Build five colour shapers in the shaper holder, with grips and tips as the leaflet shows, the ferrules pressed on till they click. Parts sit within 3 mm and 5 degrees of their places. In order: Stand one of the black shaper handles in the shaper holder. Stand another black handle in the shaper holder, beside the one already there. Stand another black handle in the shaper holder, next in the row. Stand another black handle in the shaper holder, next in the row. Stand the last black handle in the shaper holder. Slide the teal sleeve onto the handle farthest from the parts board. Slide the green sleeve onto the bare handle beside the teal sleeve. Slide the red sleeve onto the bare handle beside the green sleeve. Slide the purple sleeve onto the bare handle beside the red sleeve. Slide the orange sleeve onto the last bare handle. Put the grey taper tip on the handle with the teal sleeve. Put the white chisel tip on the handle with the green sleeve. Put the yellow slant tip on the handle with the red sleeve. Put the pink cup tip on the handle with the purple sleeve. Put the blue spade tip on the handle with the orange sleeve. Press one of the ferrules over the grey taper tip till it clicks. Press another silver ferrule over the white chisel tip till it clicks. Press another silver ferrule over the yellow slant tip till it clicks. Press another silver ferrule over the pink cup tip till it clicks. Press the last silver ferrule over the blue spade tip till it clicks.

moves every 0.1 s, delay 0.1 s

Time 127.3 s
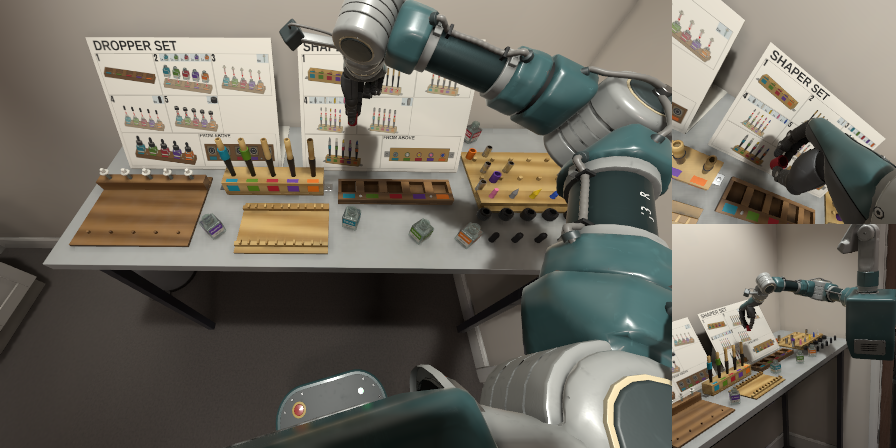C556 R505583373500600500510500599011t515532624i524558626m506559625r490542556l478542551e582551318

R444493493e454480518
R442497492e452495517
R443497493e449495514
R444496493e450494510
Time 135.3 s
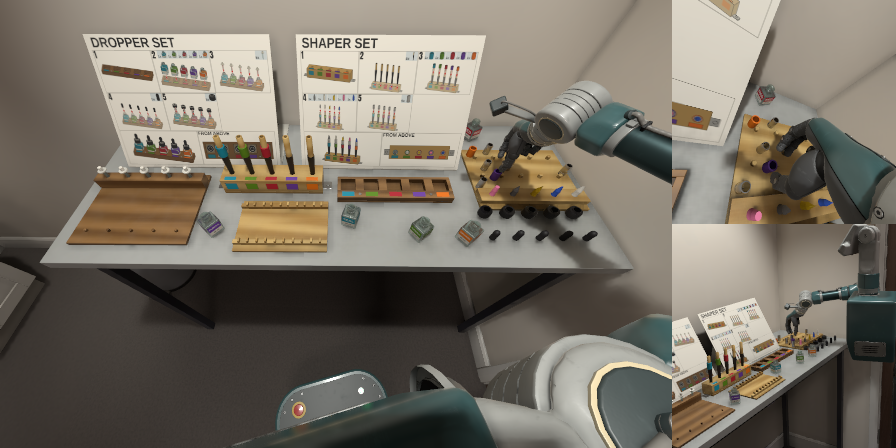C556 R601614372499600500543500590031t515524624i524570626m507570625r490540566l479539559e619553271

hold
hold
R499499499
R499500499t500502500i500496500m500497500e499493502
R499507499i500498500m500499500
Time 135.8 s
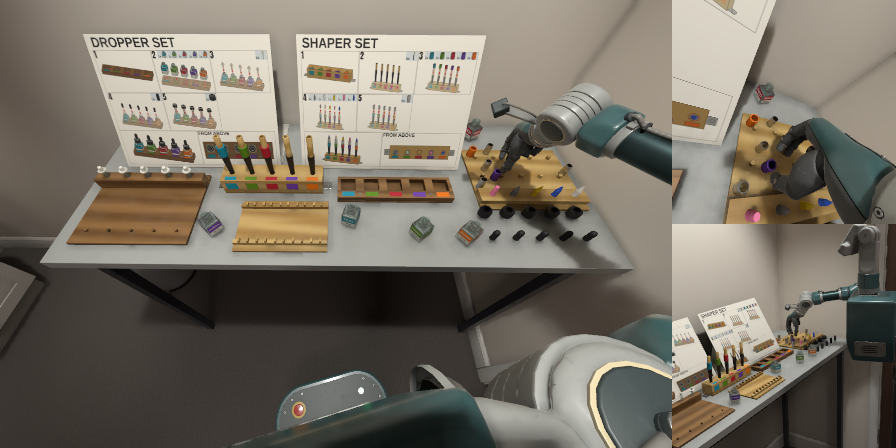C556 R602615371500600500544500590031t515524624i524570626m507570625r490540566l479539559e619553271

R499514499t501507499i499496499m500497499r500500499l500500499
R499519499t500503500i500497500m500497500r500499500l500499500
R499515499t500503499i500497499m500498499r500500499
R499512499t500499500i500499500m500499500r500500501l500500501
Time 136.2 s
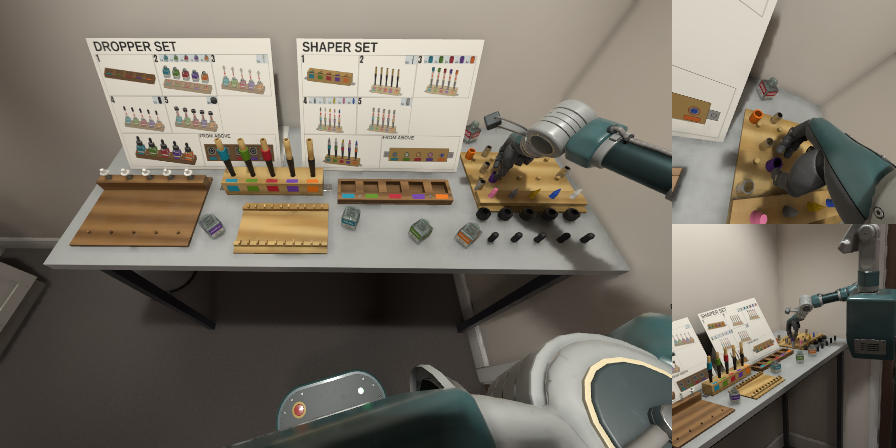C556 R602622372500600500544500590021t515529624i524565625m507566625r490540566l479539559e619554272

R499508499t500501500i500499500m500499500r500501500
R499504499t501507499i500497500m500497500r500501498l500501498
Rt500500501i500501501m500499501r500501500l501500500
Ri500502500r500500501
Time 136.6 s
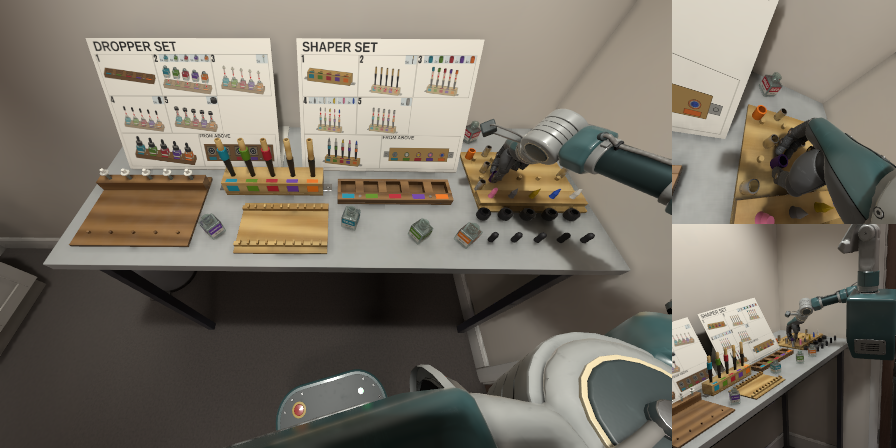C556 R602626372499600500544500590016t516532623i524563625m506564625r490541565l478539559e618554273

Rt499496501i500498500m500498500l500500501
Ri500494500m500495500
Rt500499500i500495500m500495500
Ri500494500m500495500
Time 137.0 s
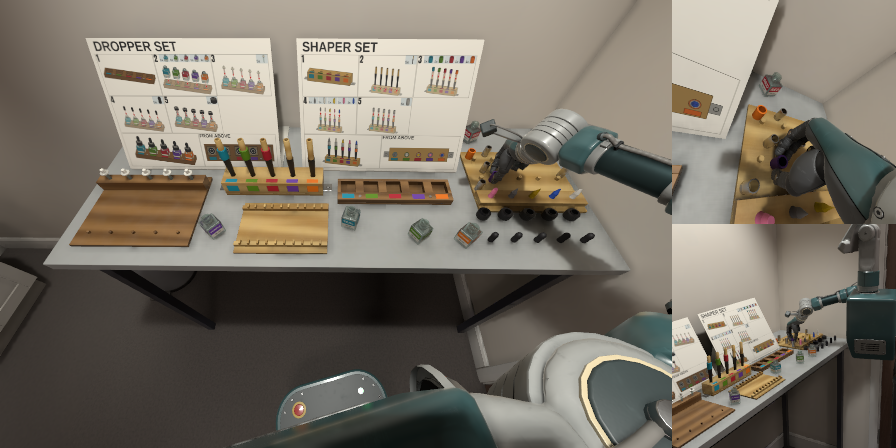C556 R602626372500600500544500590017t515528625i524560626m507561625r490541566l479539560e618554273

Ri500494500m500494500
Ri500494500m500494500
Rt500505499i500498499m500499499
Rt501512497i499498498m499498498r500500499l500500499
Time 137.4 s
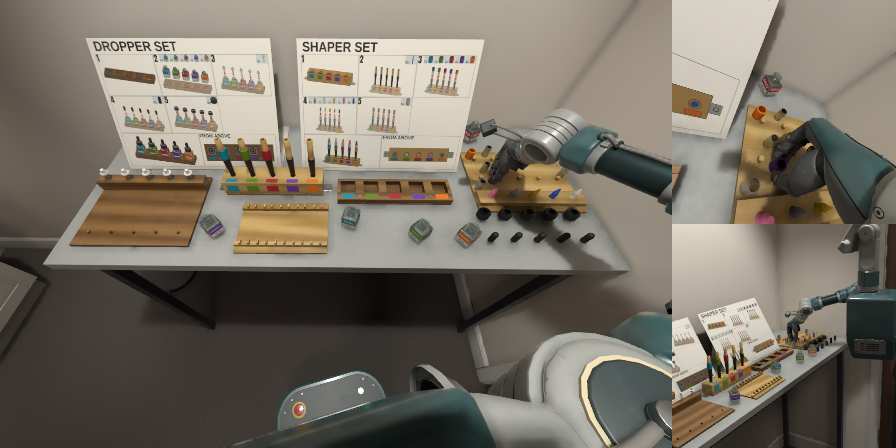C556 R602626372500600500544500590014t515526625i524555626m507556626r490541566l478539560e618554273

Rt501517496i498496498m499496497r500500497l501500497
Rt502516495i498493497m499493496
R499498499t501515496i498491497m500492496r500500497l501501497
R499490499500499499500t501514496r500500497
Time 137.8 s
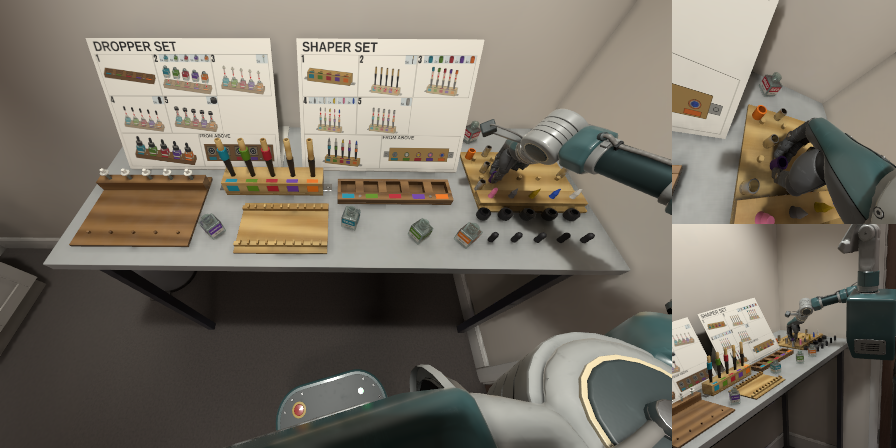C556 R602626372500600500544500590011t515530624i524557626m506557625r490540563l479539557e618554273

R498481499r500500497l500500498
R491473498500499500500r500500497l500500498
R481470498500498500500
R469468498500497500500m499493497r500501497l500501498
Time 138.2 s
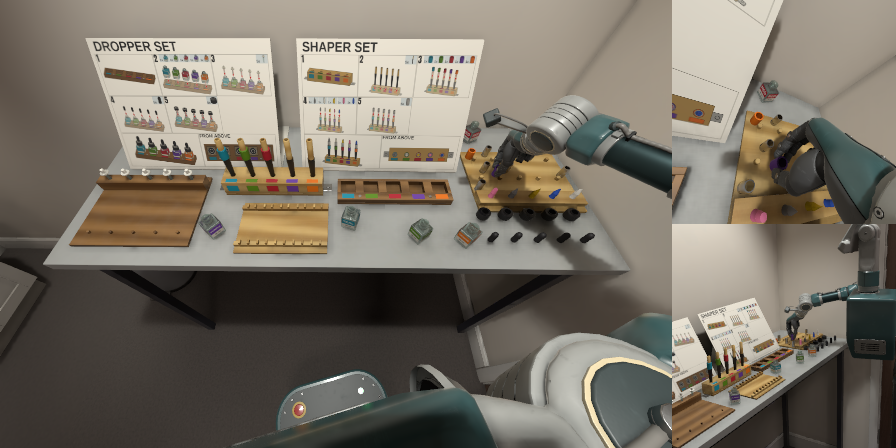C556 R600618371500600500542500591012t515530624i524556626m507557625r490540560l479540554e619554272

R459469498500496500500
R452470498500497500500
R449472498500497500500r499501498l500501498
R447474498500497500500
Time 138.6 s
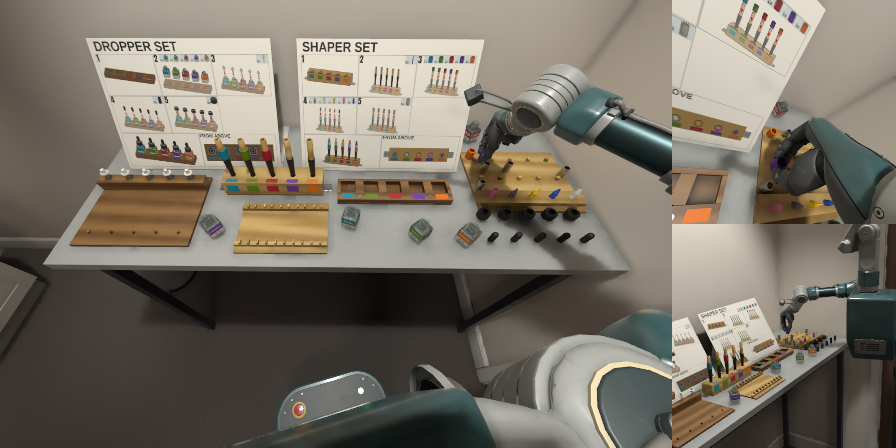C556 R583606371500600500538500592011t515530624i524556626m506557625r490541557l478541552e618553275

R446476497500497500500
R445478497500497500500
R445480498
R445482498499498500500
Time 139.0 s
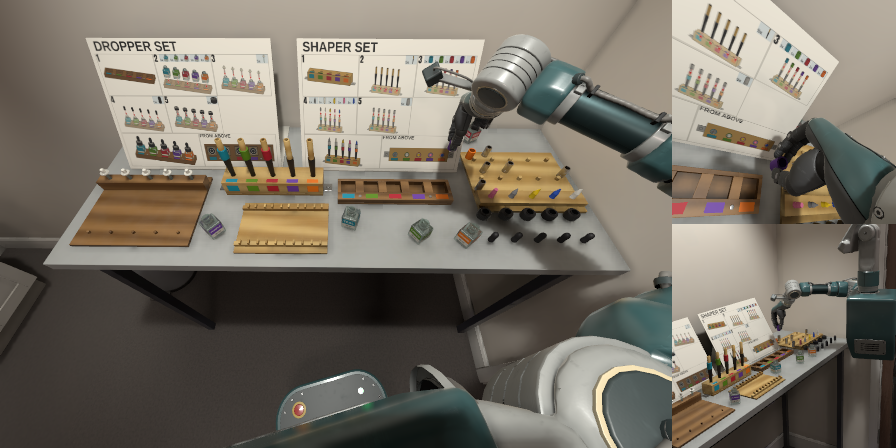C556 R562596370501600501534499594011t515530624i524556626m506557625r490542556l478542551e613554285

R444483497500497501500
R444484497500497501500
R444485497500497500500
R443486497
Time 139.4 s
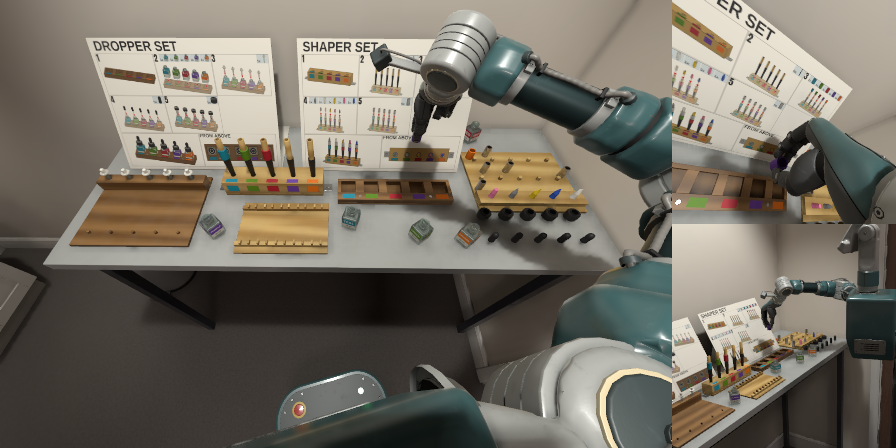C556 R540590370500600501531499595011t515530624i524556626m506557625r490542556l478542551e604554299

R442487497500498500500
R442488497500498500500t500514496r500501500
R443489498500497500500
R443490497500497500500
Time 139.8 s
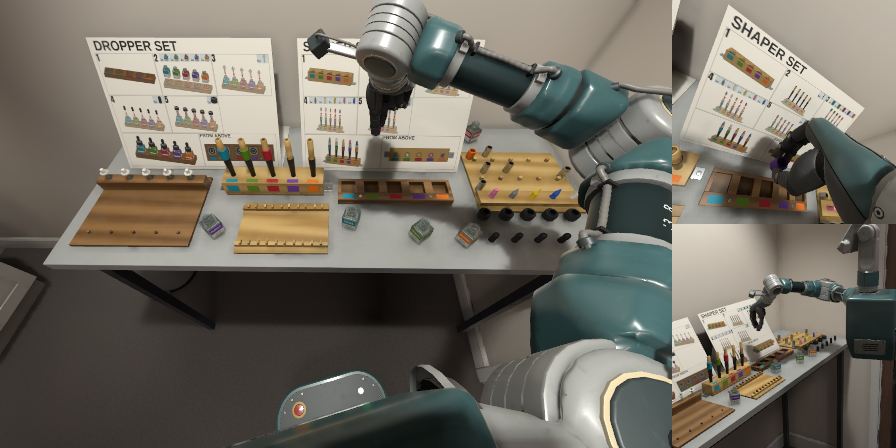C556 R517585369500600500529499596011t515530624i524556626m506557625r490542556l478542551e589553313

R443491497500497500500
R442492497
R442493498500498500500
R444494497500498500500e457470512
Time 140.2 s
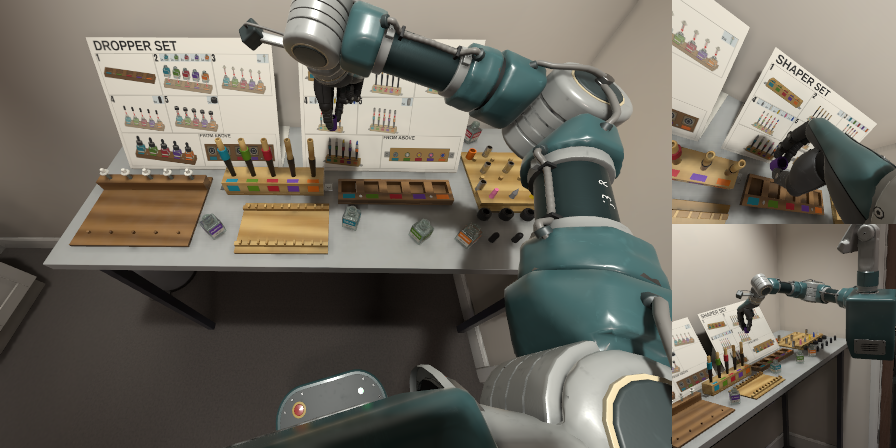C556 R494582368501600500525500597011t514530624i524556626m506557625r490543556l478542551e570552324

R448495497500497501500
R459494497
R470498498
R484499499
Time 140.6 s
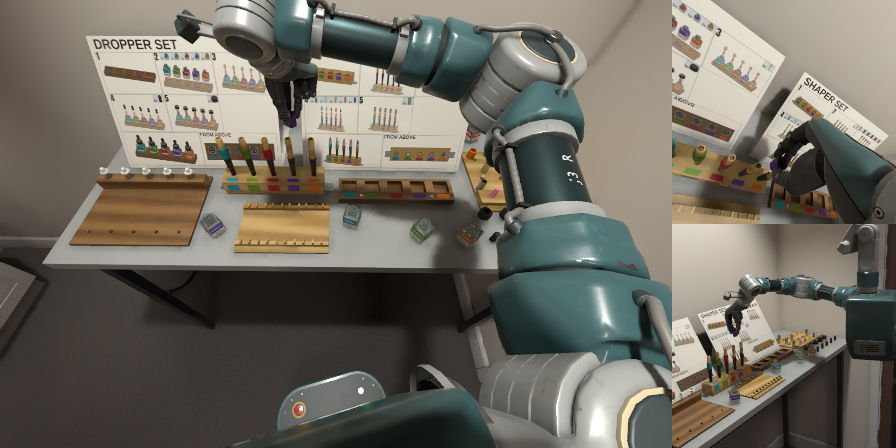C556 R476579367500600500522500597011t514530624i524556626m506557625r490543556l478542551e553543328

hold
hold
hold
hold
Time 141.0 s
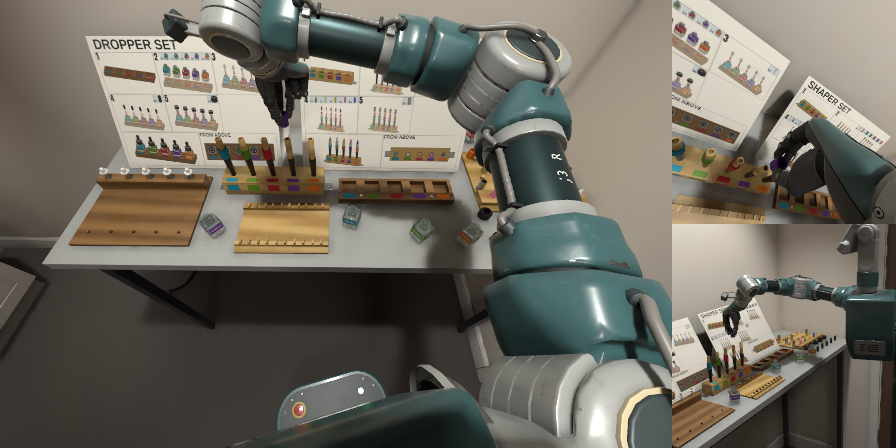C556 R473579367500600500522500597011t514530624i524556626m506557625r490543556l478542551e549543329

R500507500500499501500
R500515501500500502500
R501519501500500502500
R500516499501500502500
